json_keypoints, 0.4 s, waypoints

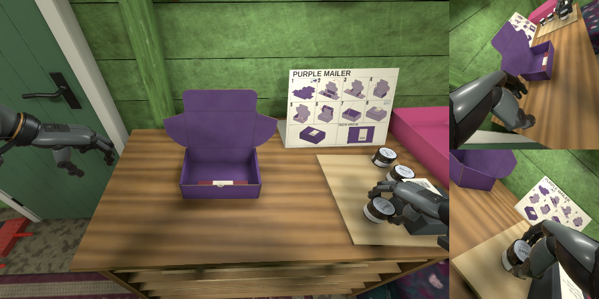R 412 -444 74, 21 5 -98, 94 26 21, 53, tips 17 12 124, 27 83 125, 6 80 125, -14 42 56. L 451 322 206, 1 -1 -100, -64 77 -1, 48, tips 16 -14 123, 27 -79 124, 6 -79 125, -13 -40 67. Base. Head 0 45. Camera 132 0 580, 71 0 -71, 0 -100 0
{"right": {"points": [386.8, -449.3, 191.6, 377.2, -453.1, 66.5, 446.2, -434.2, 82.1], "thumb": [16.6, 12.0, 123.7], "index": [26.9, 83.2, 124.5], "middle": [5.6, 80.5, 124.7], "ring": [-13.5, 42.3, 56.5]}, "left": {"points": [450.2, 323.1, 326.1, 429.0, 348.1, 205.7, 473.0, 295.8, 206.5], "thumb": [16.4, -14.3, 123.3], "index": [26.5, -79.3, 124.3], "middle": [5.6, -79.1, 124.8], "ring": [-13.1, -39.8, 67.0]}, "base": [0.0, 0.0, 0.000], "head": [0.001, 0.785]}

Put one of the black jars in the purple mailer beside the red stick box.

{"right": {"points": [397.9, -433.9, 275.5, 394.3, -436.2, 152.1, 449.9, -422.0, 164.1], "thumb": [17.8, 28.9, 121.8], "index": [25.9, 74.9, 123.9], "middle": [5.6, 70.2, 122.6], "ring": [-13.4, 42.4, 56.2]}, "left": {"points": [450.0, 323.5, 326.0, 428.8, 348.5, 205.6, 472.9, 296.2, 206.5], "thumb": [16.3, -14.4, 123.3], "index": [26.7, -79.3, 124.3], "middle": [5.6, -79.2, 124.8], "ring": [-13.0, -39.9, 66.9]}}
